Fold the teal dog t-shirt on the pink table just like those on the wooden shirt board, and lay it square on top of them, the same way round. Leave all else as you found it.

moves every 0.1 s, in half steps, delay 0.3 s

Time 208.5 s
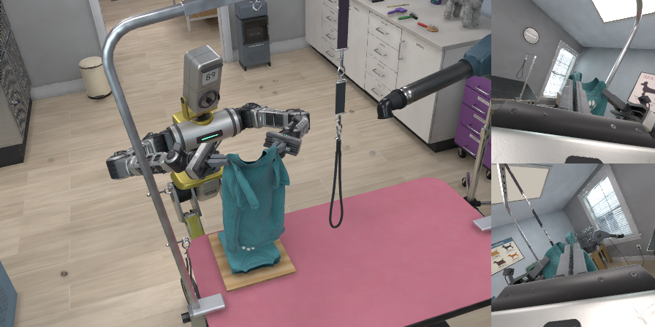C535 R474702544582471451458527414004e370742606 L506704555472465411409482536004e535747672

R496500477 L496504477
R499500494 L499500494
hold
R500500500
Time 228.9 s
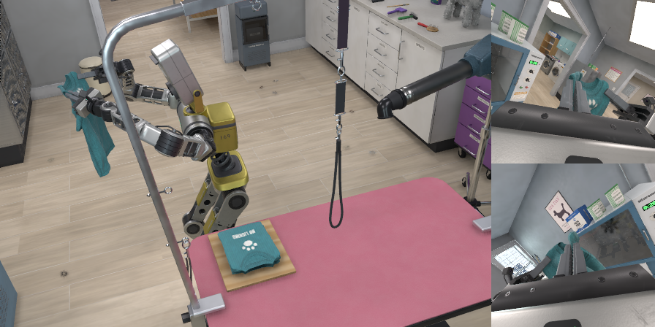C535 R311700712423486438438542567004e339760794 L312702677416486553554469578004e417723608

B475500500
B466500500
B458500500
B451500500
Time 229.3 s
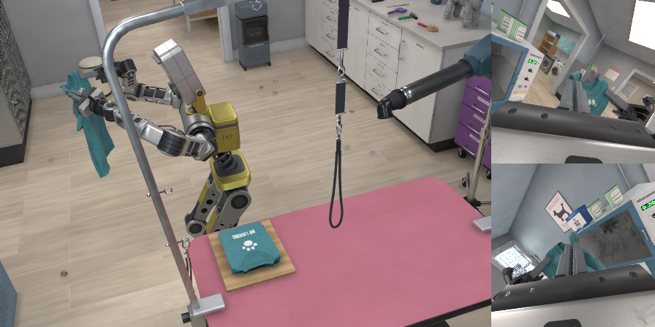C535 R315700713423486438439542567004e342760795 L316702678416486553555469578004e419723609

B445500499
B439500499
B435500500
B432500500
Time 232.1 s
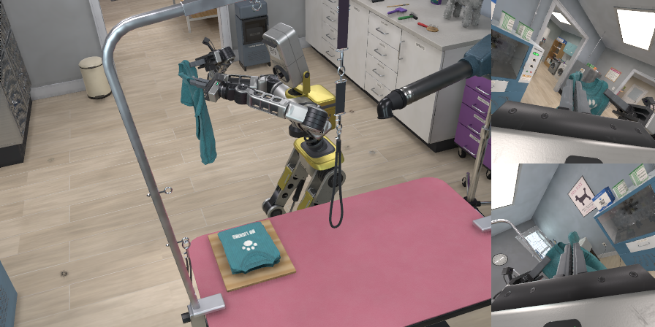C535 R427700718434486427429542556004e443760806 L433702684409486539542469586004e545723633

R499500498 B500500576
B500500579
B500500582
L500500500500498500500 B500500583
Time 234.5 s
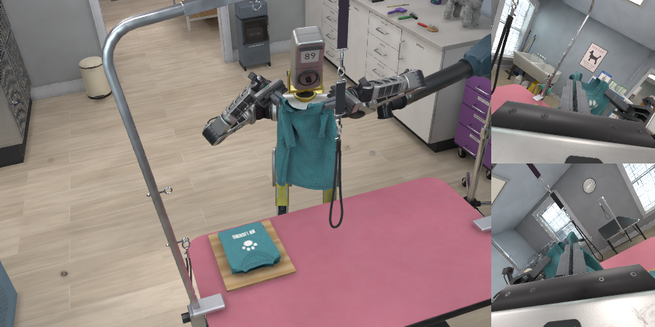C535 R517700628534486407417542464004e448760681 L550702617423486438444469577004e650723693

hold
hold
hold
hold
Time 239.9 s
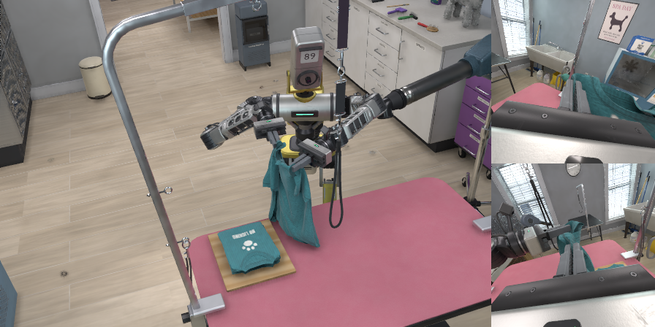C535 R511731606519509402402500481004e445767683 L520732573423509437437500578004e606731665

R522506519 L522506519
hold
hold
hold
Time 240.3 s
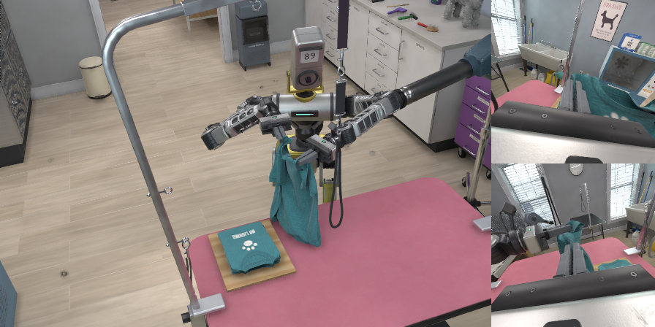C535 R517732615521508403402500479004e446767683 L526734582418508443443500582004e619731667

R500500500
hold
hold
hold
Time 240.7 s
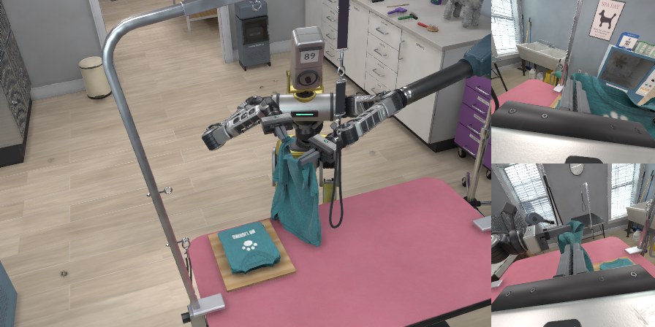C535 R518733616521508403402500479004e447767682 L527734582418508444443500582004e621731667

hold
hold
hold
hold
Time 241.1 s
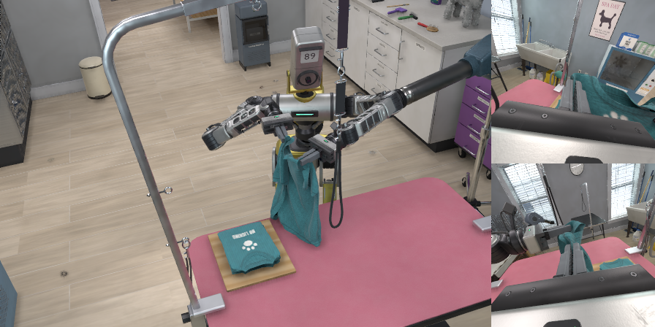C535 R518733615521508403402500479004e447767682 L527734582418508444443500582004e621731667

hold
hold
hold
hold
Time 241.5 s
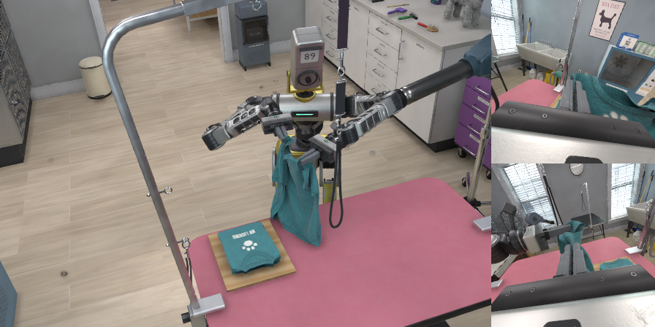C535 R518733615521508403402500479004e447767682 L527734582418508444443500582004e621731667

hold
hold
hold
hold
hold
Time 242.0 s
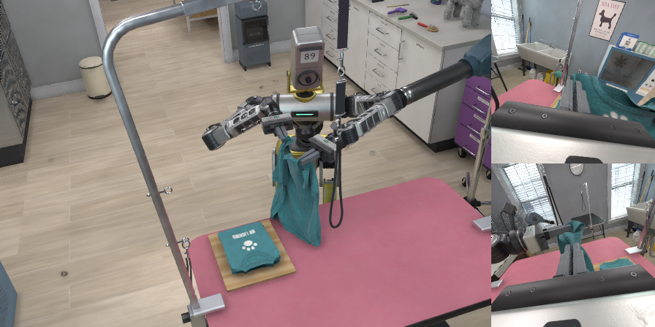C535 R518733615521508403402500479004e447767682 L527734582418508444443500582004e621731667

hold
Le504512494
Le507518492
Le507518492
Le506518493
Le505520491
Le505520491
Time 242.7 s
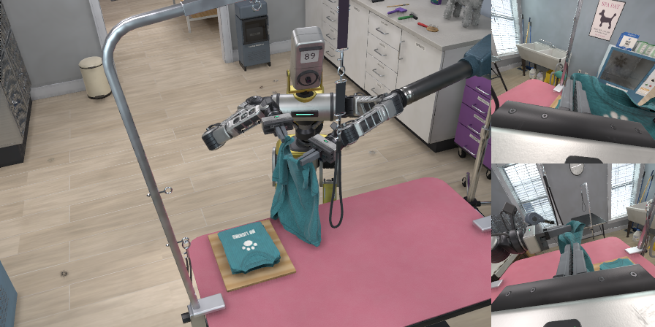C535 R518733615521508403402500479004e447767682 L527734582418509444443500582004e621733666

Le502518490
Le503520492
Le501526488
Le504532489
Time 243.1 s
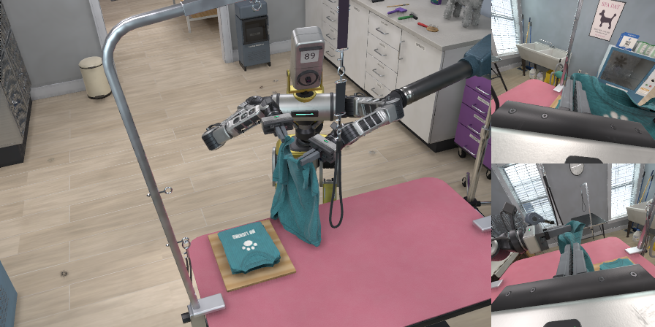C535 R518733615521508403402500479004e447767682 L527734582418508444443500582004e623737665

Le501532488
Le499532489
Le496536486
Le497542488
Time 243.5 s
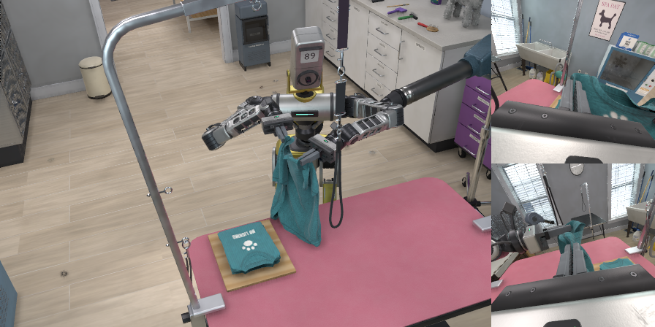C535 R518733615521509403402500479004e447767682 L527734582418508444443500582004e623742663

Le492544486
Le487548486
Le483552488
Le479548488
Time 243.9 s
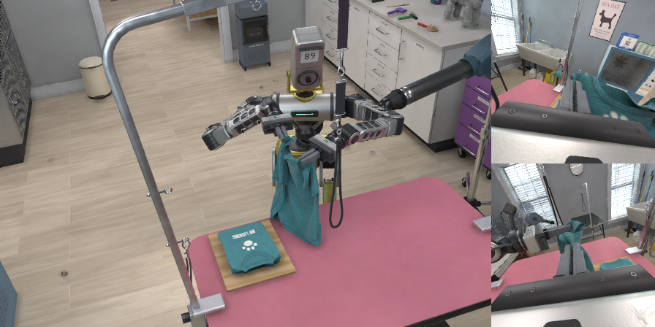C535 R518733615521508403402500479004e447767682 L527734582418508444443500582004e623750661

Le473550488
Re499500498 Le469550490
Le463548491
Le460546494
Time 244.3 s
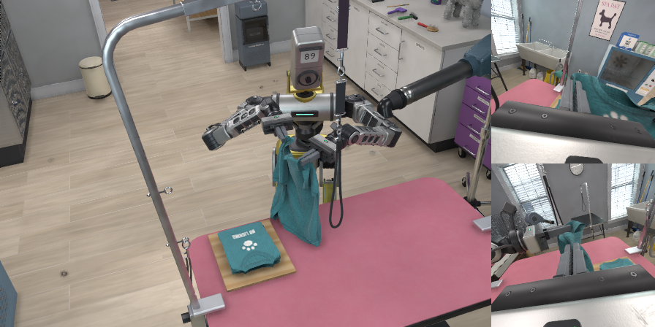C535 R518733615521508403402500479004e447767682 L527734582418509444443500582004e620761658

Le468534497
hold
hold
hold
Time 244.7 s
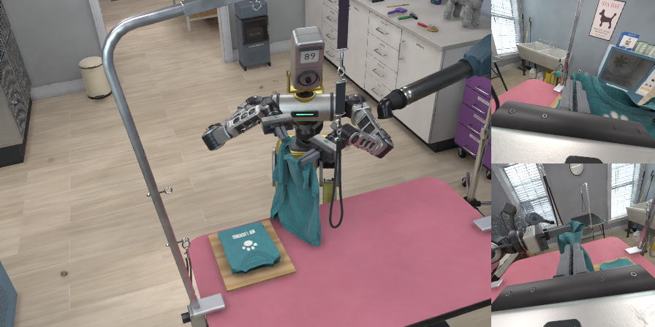C535 R518733615521508403402500479004e447767682 L527734582418509444443500583004e613771656

hold
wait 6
R520512506503496501500 L520512504501500497500
R541524512505492502500 L542524510503502497500
R558538515506492504500 L558538515
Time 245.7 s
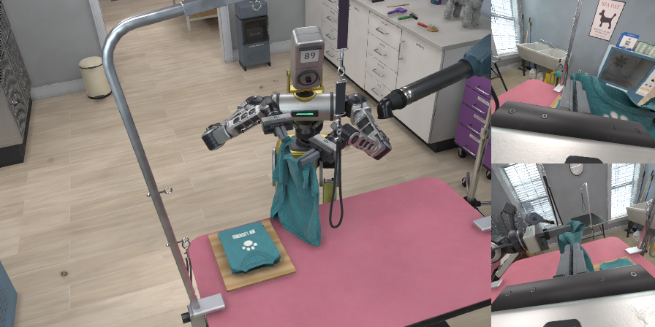C535 R518733615521508403402500479004e447767682 L527734582418508444443500582004e611773656

R563546517505492502500 L562544516501502497500
R567554518505492502500 L567556516503502497500
R572560518505492502500e535518480 L572560518503502497500
R576566518505492502500 L576566518503502497500
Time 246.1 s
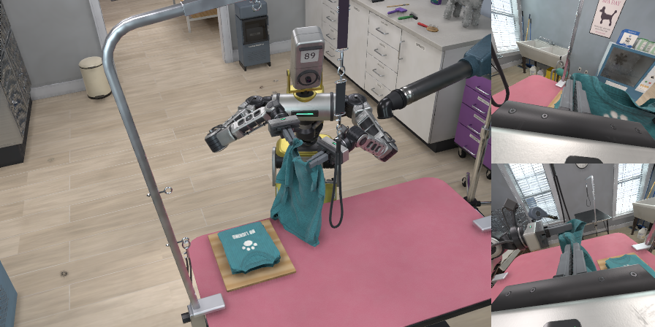C535 R527739618525512404403500474004e450768680 L536740585418511444444500583004e618777658

R577568520505492502500 L578570517
R577570520505492502500 L578570517501502497500
R577570520505492502500e544520485 L577570520503502497500
R573566520505492502500e535482486 L575566519503502497500
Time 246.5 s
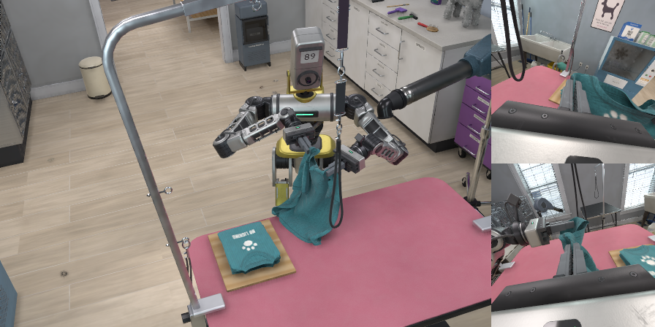C535 R542752621531516406405500469004e458772676 L552753588417514446445500584004e631786664

R568562519506492504500e526450486 L570564519502502495500
R566560518509490505500e534454487 L567560518502500495500
R566558518509488505500e539476489 L567558516504498494500e533524544
R564558519509488505500e542490490 L565558517504498494500e532520545
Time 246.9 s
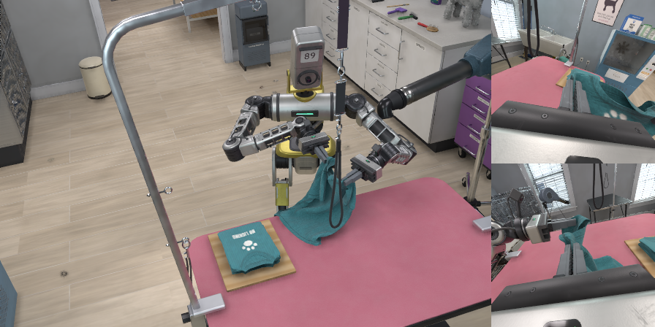C535 R558766625536519409407500464004e468775672 L568767592417516447446500584004e643794674

R562558520509488505500e542496492 L563560517504498494500
R562556520509488505500e545500493 L563558517504498494500e521506526
R557554518509490505500e543504493 L558554517504498494500e527506540
R535534510e527502496 L537534509
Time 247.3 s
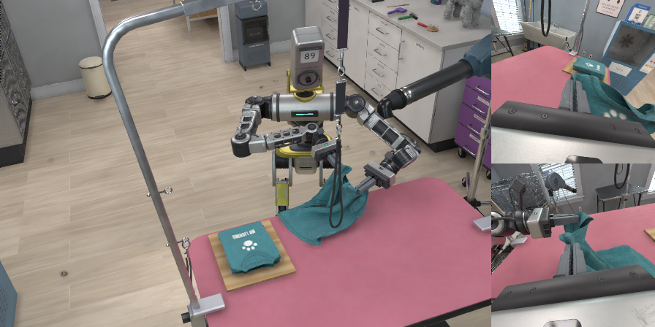C535 R572778629542526413410499456004e476769669 L581780596418521447445500584004e651799684

R513512505503496501500e506504499 L514512502
Re498502501
hold
hold
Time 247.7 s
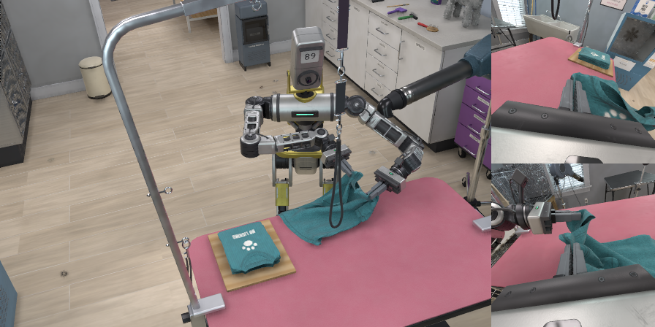C535 R582787632546530417413499451004e485769668 L591789599419525446444500583004e656801692

L502502499
R498500501
hold
hold
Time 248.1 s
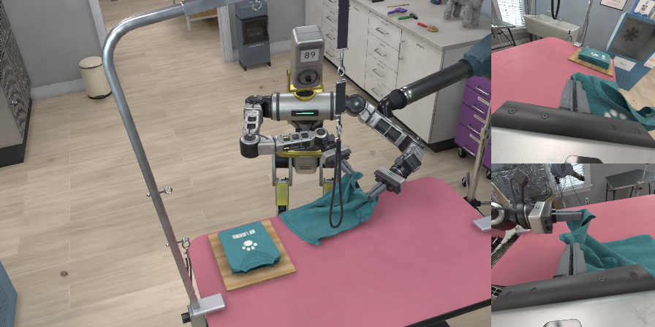C535 R582787632547531417413500451004e485769668 L591789599420525446444500583004e656800693

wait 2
R523520503503496501500e514498498 L522518501502504495500
R545538506506492504500e534500498 L544538504507508490500
R555546506506490504500e541504499 L555546506508508490500
R552544507506488504500e538510500 L553544506506508489500
R550546508506488504500e536512501 L551544505506508489500
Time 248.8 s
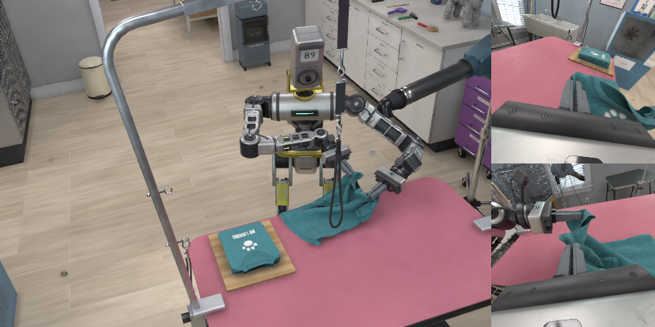C535 R583789632548531418413500450004e486769668 L593790599419527447445500584004e657801693

R550544508506488504500 L549542506506508489500
R548540509507486506500 L547540507506506489500
R546538510510486508500 L547538507506504489500
R546538510511486510500 L546536505506504489500
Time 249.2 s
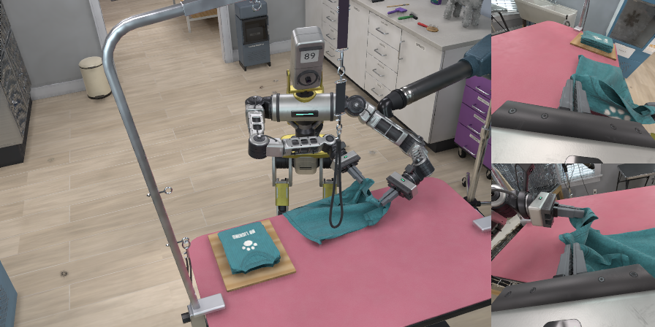C535 R594798633553536423417500444004e494771668 L604800600419536454451500587004e658800694

R546538510511484510500 L545536506506504489500
R544536511511484510500 L543534507504504489500
R542534510511486510500e534492507 L543534507504504489500
R543532511511486510500 L543534507506506489500
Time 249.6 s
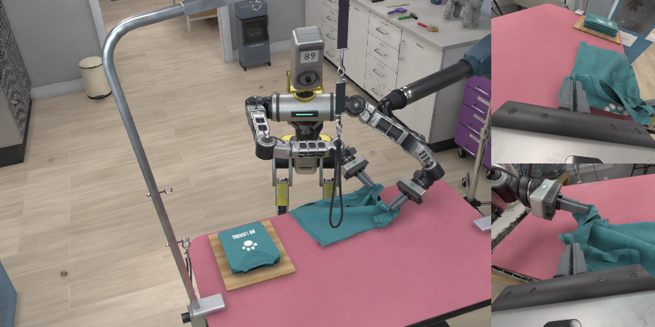C535 R604807634557543430423499436004e502773669 L614808602420544459454500589004e659798695

R537530509510486508500 L538530507506504489500
R523518507507490506500 L522516505504502494500
L510506502
hold
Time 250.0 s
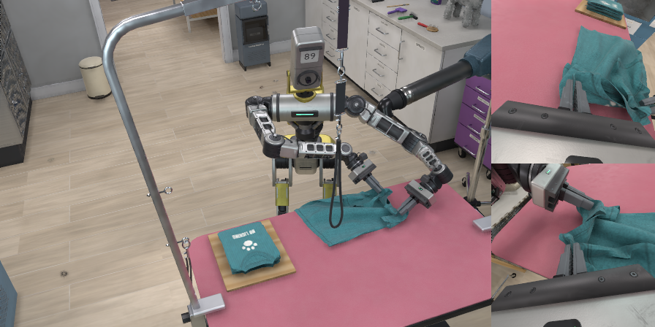C535 R614814636560553440430499428004e509773670 L623816603422552464458500591004e660797695

hold
hold
hold
hold
R503492492498500495500 L502492490493498510500
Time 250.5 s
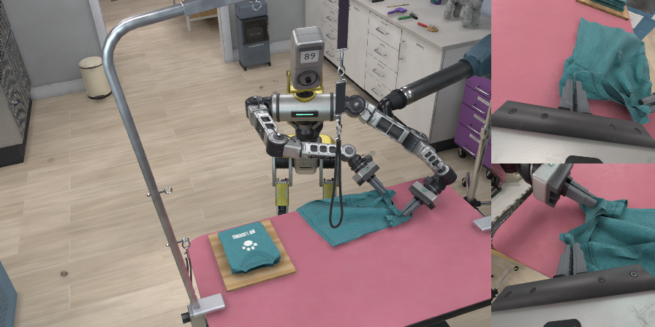C535 R617816637562556444433499426004e512773671 L626818604423554466459500591004e660796694

R506484484493500490500 L504482480489496520500
R506480480490498487500 L505480478487494524500
R506478480488498488500 L505478478487494524500
R506478480490500487500 L505478478487496526500
R509478481490500487500e500500500 L507476477487496526500
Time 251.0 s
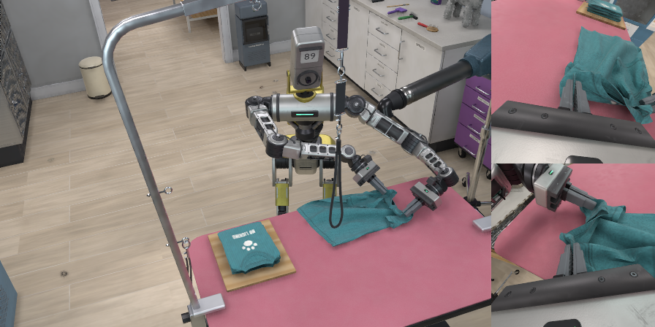C535 R617814635564551442433500426004e511773671 L627815602419545462457500590004e659798694

R507480481488500488500e508466498 L508478479488494523500
R504480480489500490521e515436500 L507482481489494520521
R505486487495500494500e516450501 L505488487493498514500
R507494497499498498537e510486502 L502494495496500506540
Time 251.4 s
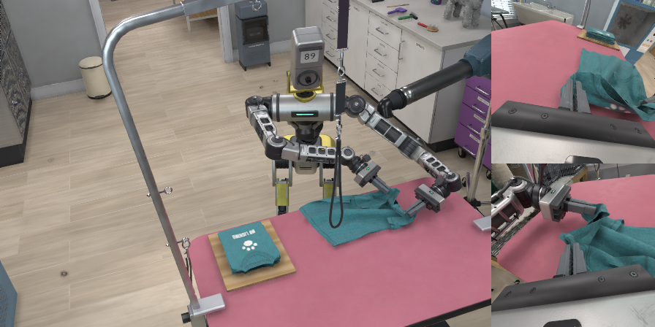C535 R619809630568540439433500426004e510775671 L628811597414526456454500589004e656800691

Re503502501 L503500501
R501500502500500500500 L506502504
R500496504500504500500 L511498504505498496500
R496494511503506501500 L511494506507494490500
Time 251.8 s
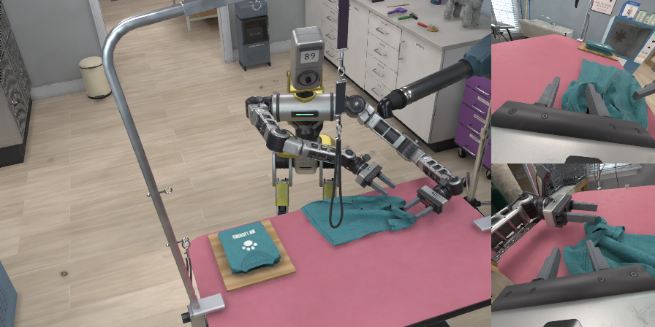C535 R620807628570535438434500425049e513767671 L629809595413517453453500588049e653801689

R491484515503506501500 L516486510506494489500
R485476520501506502500 L520480515506494489500
R482470524502506504500e488464499 L525476517507494490500
R481470526502506504500e491462500 L526474519507494490500
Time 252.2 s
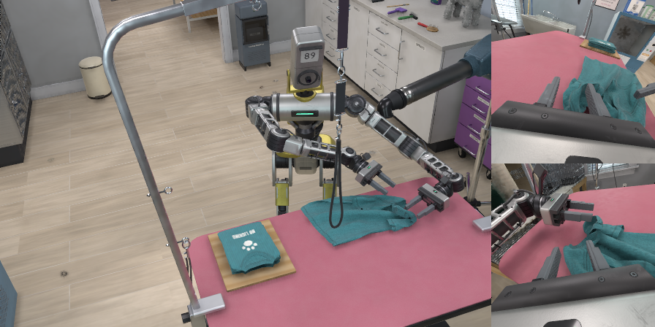C535 R620806630568535436432500427049e513767671 L631808596415522452450500587049e655800691

R487480519 L517482514504496494500
hold
hold
R501500497
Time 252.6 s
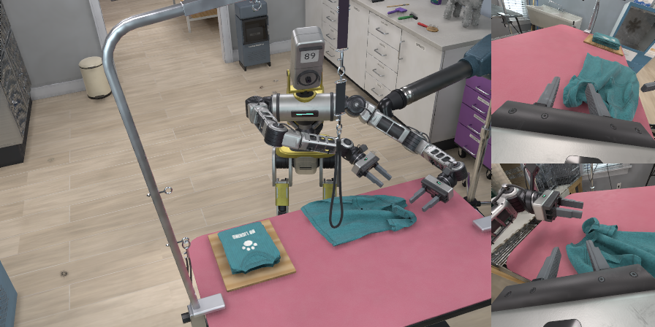C535 R616800635565537434429500430049e511760671 L637803600419531449447500585049e661797696

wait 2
R497500499 L497500499 B500500501
R496500500500502500500 L495500498500502500500 B501500504
R493500499 L492500497 B502500508
R493500499500502500500 L489502496500502500500 B503500512
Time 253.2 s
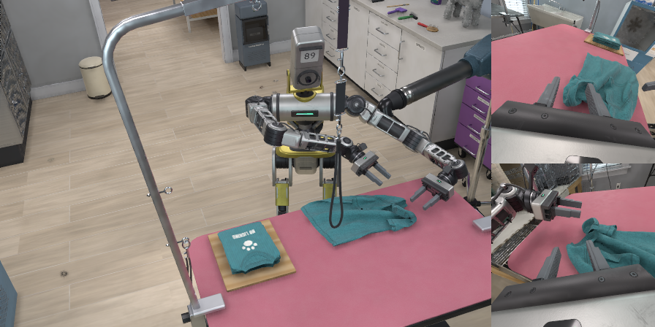C535 R616800635565537434429500430049e511760670 L637803600420531449446500584049e661796697

R488500499500504500500 L483500497500502500500 B503500515
R486500498500504500500 L479500497500504500500 B504500518
R480500496500506500500 L475500494500506500500 B504500520
R477500493500506500500 L471500489500506500500 B504500521
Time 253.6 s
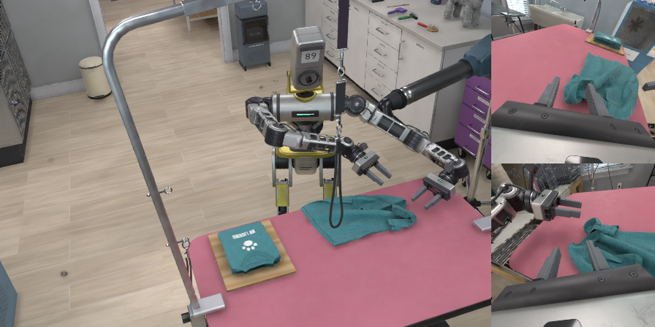C535 R617800636566537434429500429049e511760669 L639803601420531448445500584049e662796697

R475500494500506500500 L466500487500506500500 B504500521
R472500491500508500500 L462500484500508500500 B505500521
R472502491500508500500e480492496 L463500482500508500500 B504500519
R472500486500508500500 L464500483500508500500 B504500517
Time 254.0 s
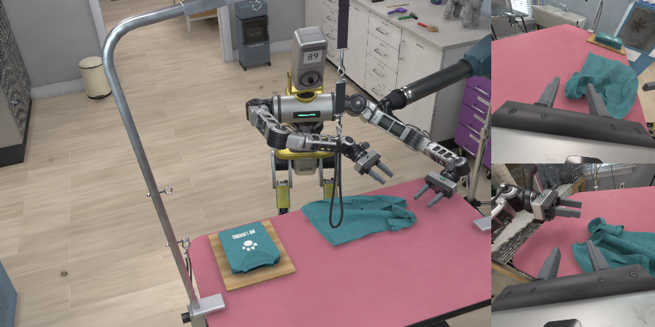C535 R619800637567537436431500428049e513760664 L641803603421531446444500583049e663797700

R475500489500506500500 L465500485500506500500 B503500514
R477500488502506499500 L469500485500506500500 B502500510
R480502489500506500500 L475500485500506500500 B501500506
R483500492500504500500 L479498488500504500500
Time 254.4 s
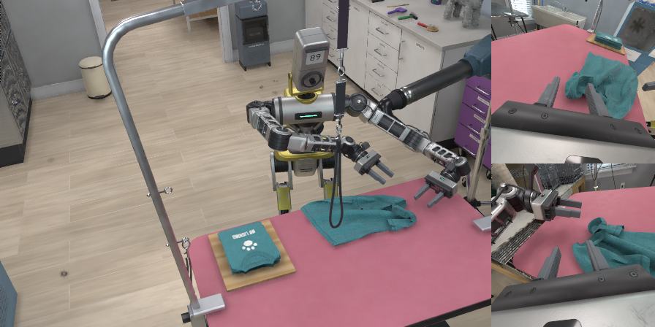C535 R619800637567537436431500428049e515759660 L641802603421531447444500583049e662798700

R487500491500504500500 L482500489
R490500493 L487500491500502500500
R494500496 L491500495
hold
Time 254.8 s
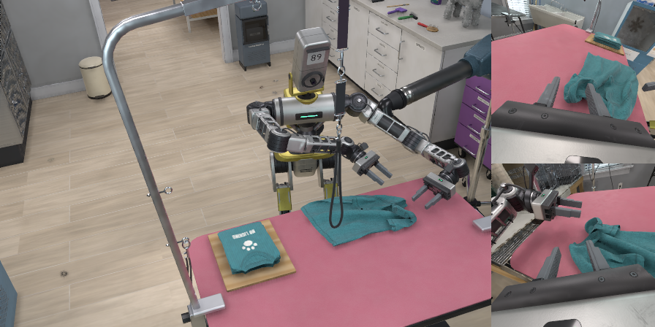C535 R617800636566537434429500429049e513759657 L638803601420531448446500584049e661798697

hold
hold
R474500472504498505500 L488492499505502487500
R449500446508496507497 L477486497508504474497
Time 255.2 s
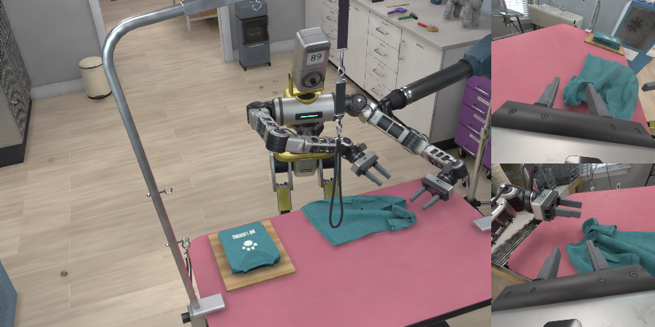C535 R616800635565537434429500430049e512759657 L637803600420531449446500584049e660798696

R434498431509496509500e432472491 L472482495510506469500
R437498434507496510500e439468497 L473486495512506468500
R440498435507496510500e444464502 L476490496512506468500
R437500434509496511500 L474492496510506469500
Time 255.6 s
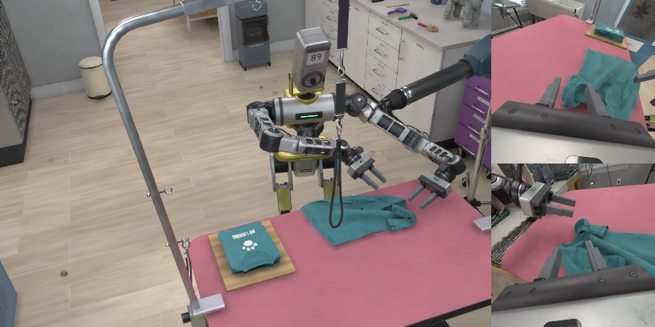C535 R609800628565542436430500429046e506757656 L633801599423542452448503585046e661795695

R437500434509496511500 L473496495510506469500
R440500435509496511497 L474498496510506469497
R440500435509494511500e481450515 L474500496511504471500
R440500437509494509500 L476502496510504474500
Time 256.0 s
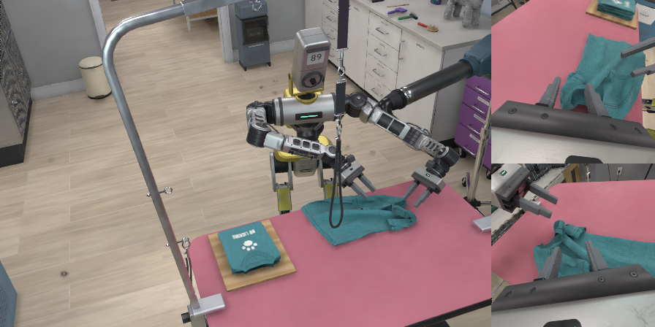C535 R595800614563551441432499426046e494750656 L628799599433562459453507588046e660789690

R441500439509496509500e492472510 L478506495509504476500
R447504441509498511500e481510498 L479510497507504477500
R447512441509496511500e472546486 L476514496507504477500
R444524440510494513500 L474516496509504476497
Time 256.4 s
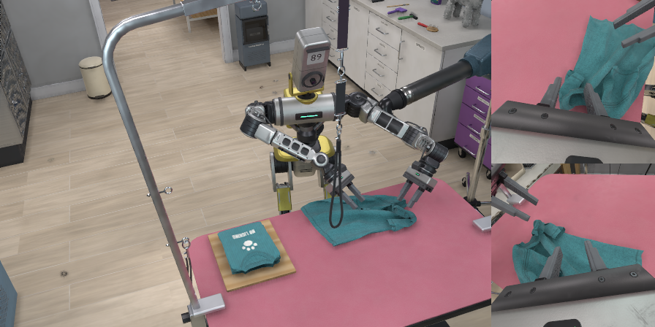C535 R583800600561559447435499424043e489741659 L623799598447578467458510590043e656783684

R441534439510492513500 L476520496509504476500
R441536439510492513497 L476524496508504474500
R440540437510494513500 L476528496508506474500
R442540436508494514500 L476530496509506476500
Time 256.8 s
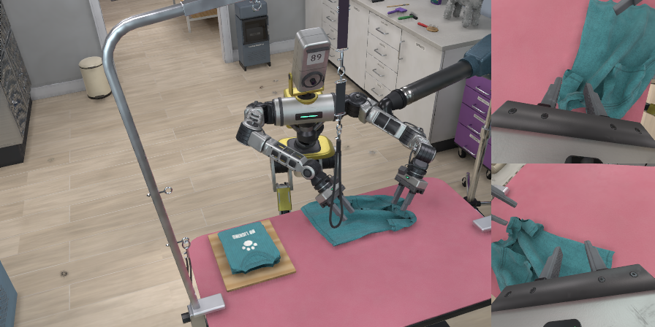C535 R571803587557568454438499422043e484748657 L618802597460588473463512592040e652780679

R460530457507496510500 L483522497505502482500
R483514481502498505500 L493510499503500492500
hold
hold
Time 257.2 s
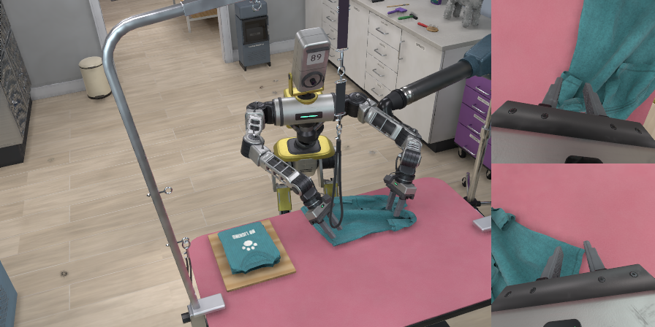C535 R558811574553576462442500419040e487762654 L613808596476595480469512594040e646778673

R502512499 L501520506
R504526500 L501538511500500500497
R504532500 L503544512
R504528498 L503536507
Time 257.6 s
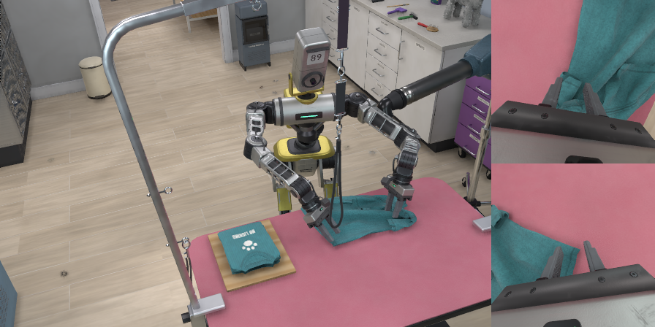C535 R557812573552577463442500419040e490763654 L612809596478595480469512594040e644778672

R500524500 L504530505
R500522500 L503526501
R497518499 L503522501
R500512500 L501514502
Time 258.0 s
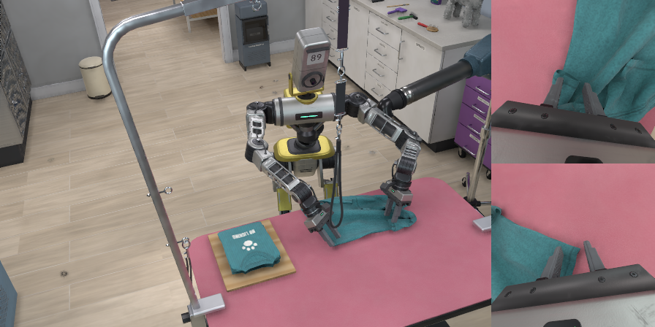C535 R558819573552577463442500419040e491767654 L613817598478595480469512594037e647782675

R500504500 L500506500
R500504500
hold
R500502500500500500491 L500502500500500500490
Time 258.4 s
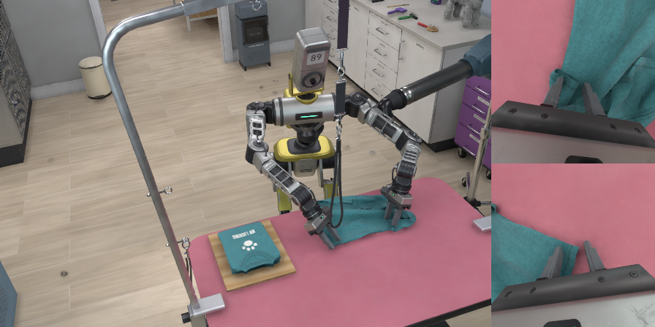C535 R558822573552577463442500419040e491769654 L613821598478595480469512594037e647784676

L500502500500500500490
R499502498500500500497
hold
R499502498501500502490 L500500500500500500490
